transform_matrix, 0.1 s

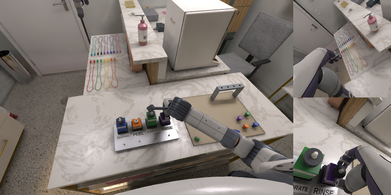R 464 -192 103, 0 0 -100, 97 -23 0, 29, tips 15 24 124, 24 68 125, 6 66 125, -10 42 56, -22 42 51. L 620 82 559, 0 0 -100, -100 0 0, 96, tips 15 12 123, 21 -106 124, 4 -106 125, -13 -107 122, -28 -104 102. Base. Camera 125 -14 688, 62 -13 -77, -20 -98 0
right matrix: 0.232 0.973 -0.003 0.464 0.973 -0.232 0.003 -0.192 0.002 -0.004 -1.000 0.103; gripper: 0.029; thumb: 0.015 0.024 0.124; index: 0.024 0.068 0.125; middle: 0.006 0.066 0.125; ring: -0.010 0.042 0.056; little: -0.022 0.042 0.051
left matrix: 0.001 -1.000 0.000 0.620 -1.000 -0.001 -0.001 0.082 0.001 0.000 -1.000 0.559; gripper: 0.096; thumb: 0.015 0.012 0.123; index: 0.021 -0.106 0.124; middle: 0.004 -0.106 0.125; ring: -0.013 -0.107 0.122; little: -0.028 -0.104 0.102
base: 0.000 0.000 0.000

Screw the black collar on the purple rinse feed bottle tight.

right matrix: -0.235 0.972 -0.004 0.464 0.972 0.235 0.001 -0.192 0.002 -0.004 -1.000 0.102; gripper: 0.040; thumb: 0.015 0.017 0.124; index: 0.024 0.076 0.125; middle: 0.006 0.074 0.125; ring: -0.010 0.042 0.059; little: -0.021 0.040 0.053
left matrix: 0.001 -1.000 0.000 0.620 -1.000 -0.001 0.000 0.081 0.000 0.000 -1.000 0.560
